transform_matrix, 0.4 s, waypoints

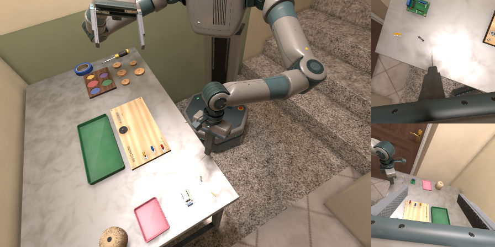R 627 -138 1224, 75 47 -46, 63 -71 32, 128. L 719 192 868, 22 -2 -98, -18 -98 -2, 0. Camera 1055 316 1529, -52 -32 -79, -40 91 -10
right matrix: 0.178 0.632 0.754 0.627 0.533 -0.706 0.466 -0.138 0.827 0.319 -0.463 1.224; gripper: 0.128
left matrix: 0.959 -0.183 0.215 0.719 -0.183 -0.983 -0.021 0.192 0.215 -0.019 -0.976 0.868; gripper: 0.000

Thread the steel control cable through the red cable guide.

right matrix: 0.178 0.631 0.755 0.627 0.533 -0.707 0.465 -0.138 0.827 0.320 -0.462 1.224
left matrix: 0.826 -0.497 0.265 0.727 -0.508 -0.861 -0.031 0.173 0.243 -0.109 -0.964 0.875
